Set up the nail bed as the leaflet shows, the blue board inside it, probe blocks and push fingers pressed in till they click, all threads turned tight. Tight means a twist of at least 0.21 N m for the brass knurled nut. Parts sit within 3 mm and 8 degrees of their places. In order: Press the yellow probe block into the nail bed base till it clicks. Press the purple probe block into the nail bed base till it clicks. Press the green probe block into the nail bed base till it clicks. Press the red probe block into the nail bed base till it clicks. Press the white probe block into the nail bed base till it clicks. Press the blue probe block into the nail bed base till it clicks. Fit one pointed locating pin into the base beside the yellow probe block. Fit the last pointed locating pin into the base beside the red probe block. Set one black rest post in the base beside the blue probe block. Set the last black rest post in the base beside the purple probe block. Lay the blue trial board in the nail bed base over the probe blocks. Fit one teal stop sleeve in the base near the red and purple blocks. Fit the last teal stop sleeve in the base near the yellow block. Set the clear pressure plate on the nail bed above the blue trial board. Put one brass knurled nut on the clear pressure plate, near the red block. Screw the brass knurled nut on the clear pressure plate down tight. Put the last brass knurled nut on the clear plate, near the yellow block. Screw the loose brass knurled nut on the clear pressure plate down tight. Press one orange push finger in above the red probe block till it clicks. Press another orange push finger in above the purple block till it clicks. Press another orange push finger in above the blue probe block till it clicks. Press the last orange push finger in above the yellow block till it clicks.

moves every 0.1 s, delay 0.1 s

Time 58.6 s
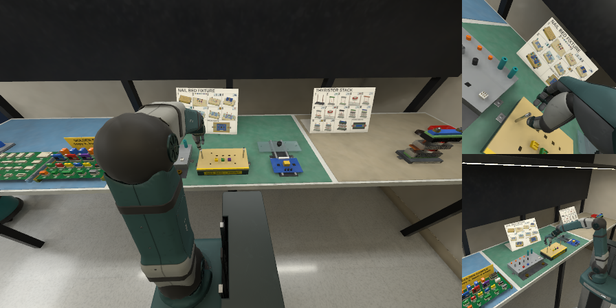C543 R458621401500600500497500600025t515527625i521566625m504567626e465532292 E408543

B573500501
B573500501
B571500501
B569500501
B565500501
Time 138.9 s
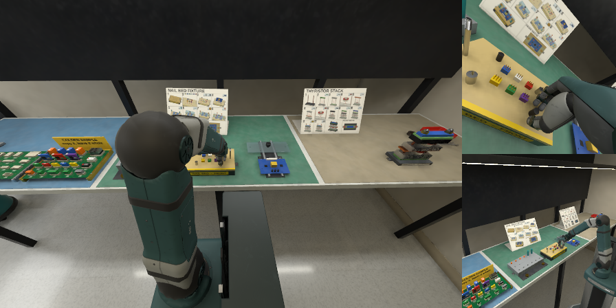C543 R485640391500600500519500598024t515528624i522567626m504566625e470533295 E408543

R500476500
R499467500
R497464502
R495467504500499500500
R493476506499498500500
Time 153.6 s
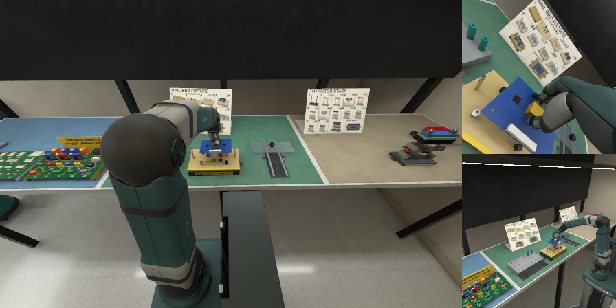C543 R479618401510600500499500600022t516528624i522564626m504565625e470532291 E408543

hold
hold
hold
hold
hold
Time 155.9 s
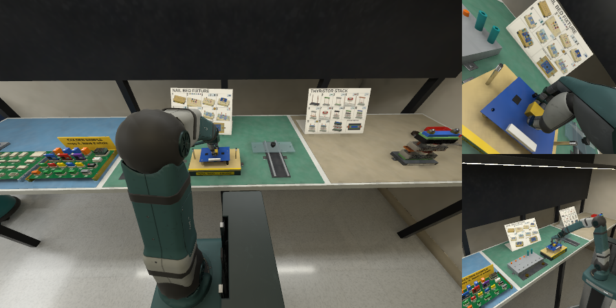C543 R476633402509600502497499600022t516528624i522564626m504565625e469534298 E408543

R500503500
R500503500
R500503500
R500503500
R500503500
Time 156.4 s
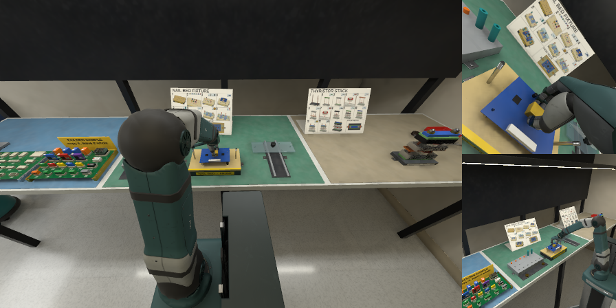C543 R476634402509600502497499600022t516528624i522564626m504565625e469534298 E408543

R500503500
R500503500
R500502500
hold
hold
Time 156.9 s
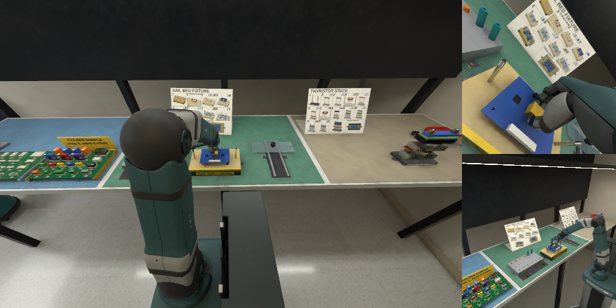C543 R476636402509600502497499600023t515527624i522565626m504565625e469534299 E408543

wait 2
Rt500505499i500495499m500499500
Rt500499500i500499500m500499500
Rt500498500i500502500m500502500
Rt500496500i500504500m500504500
R500501500t500494500i500509499m500508500
Rt500495500i500509499m500505500
Rt500498500i499507499
R500500500i499501500
R500495500i500498501m500501501
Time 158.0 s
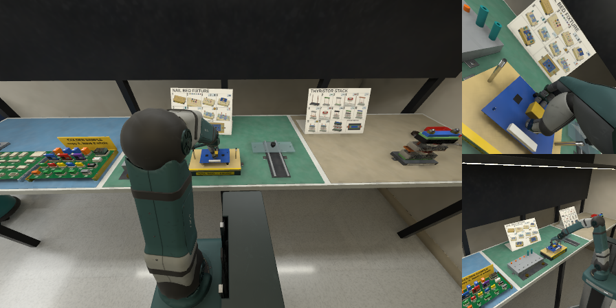C543 R476636402509600502497499600037t515521624i521574625m504572625e469534299 E408543

R500485500
R492477504500499501500
R478475510500497501500
R465480517500495502500
R456489521499494502500
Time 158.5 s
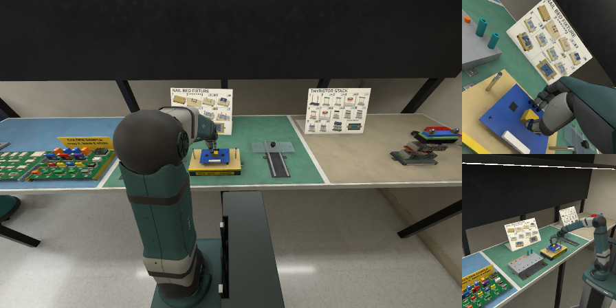C543 R472628404509600502495498600036t515521624i521573626m504573626e468533297 E408543

R452495523499493502500
R450498523500493502500
R448500524500494503500
R448502523499494503500
R449504523499494502500
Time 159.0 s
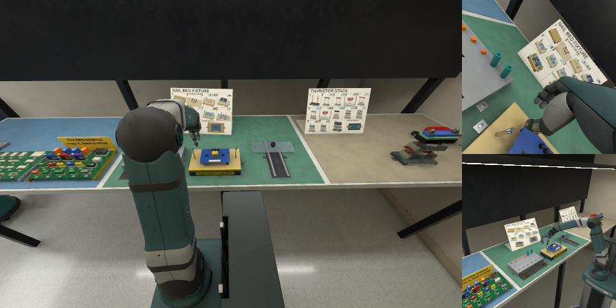C543 R449625415505600501484499599036t515521624i521573626m504573626e463537306 E408543

R449506523500495502500
R451510522500495503500
R455516520500496502500
R465523515500497502500
R481528508
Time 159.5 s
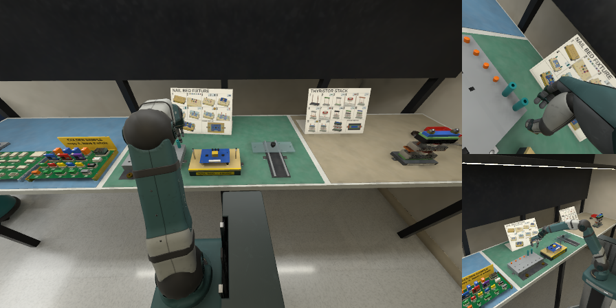C543 R425629427501600500475501597036t515521624i521573626m504573626e455545320 E408543

R493527502
R498522500
R499513500
hold
R500501499
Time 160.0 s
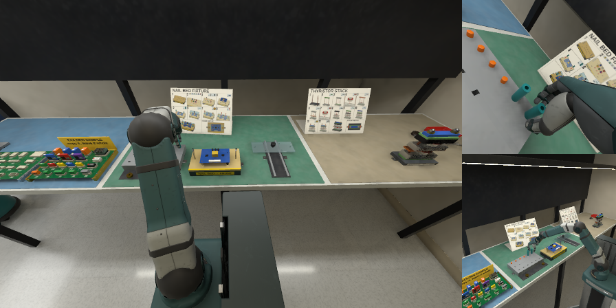C543 R420641429500600500474500596036t515521624i521573626m504573626e452550326 E408543

hold
R500500500
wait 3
Rt500504501i500493500m500494500
Rt500504501
Rt500505500i500493500m500494500
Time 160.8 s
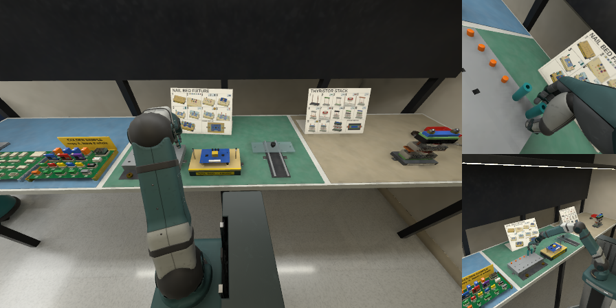C543 R420641429500600500474500596034t515522624i521571626m504571626e452550326 E408543

Rt500507500i500493500m500494500
Ri500493500m500494500
Rt500505500i500493500m500494500
Rt500506499i500497499m500494499
Rt500501500m500494500
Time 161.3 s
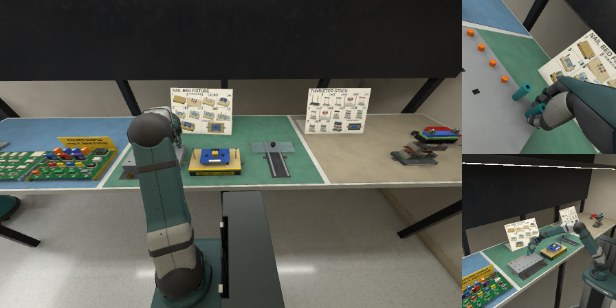C543 R420641429500600500474500596016t515530625i522561626m504561626e452550326 E408543

Rt500501499m500495500
Rt500505498i499494498m500500499
Rt501510497i499492498m500500498
hold
R500494499t501508498
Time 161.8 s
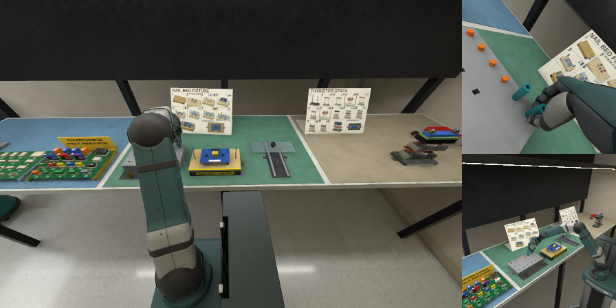C543 R420641429500600500474500596013t515531624i521560626m504558625e452550326 E408543

R500484500m500498499
R504470499
R510459497500501500500
R521455493500503500500t501508498
R533459490500506500500
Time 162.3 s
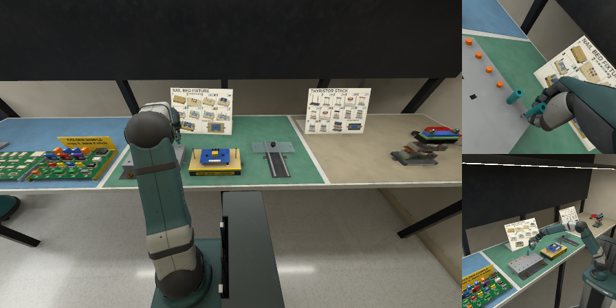C543 R421631428500600500474500597013t515532624i521560626m504558625e453546322 E408543

R542468487500507500500t501509498i500492498
R548476485499508500500t501510498
R552483484499509500500i499491497
R554488483500510500500
R556492483500510500500
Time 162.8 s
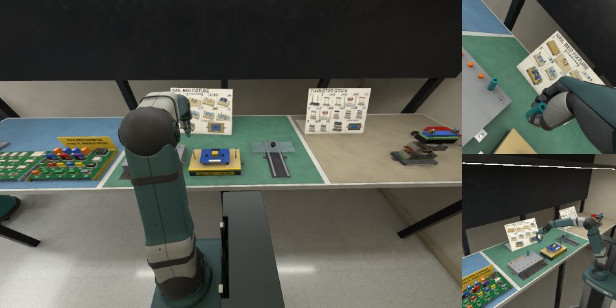C543 R442615422500600500487500599012t515532625i522560626m504558625e461538309 E408543

R556495483499510499500
R556498483499510499500
R557499483500511500500
R557500483500512500500
R557501483500512500500
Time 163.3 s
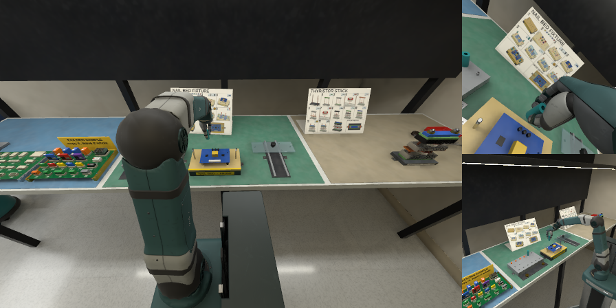C543 R469613413500600500506500600012t514531625i521559626m504558625e468534299 E408543

R557502483499511499500
R556503483499511499500
R551504485500510499500
R544506487500509499500
R531510491500506500500
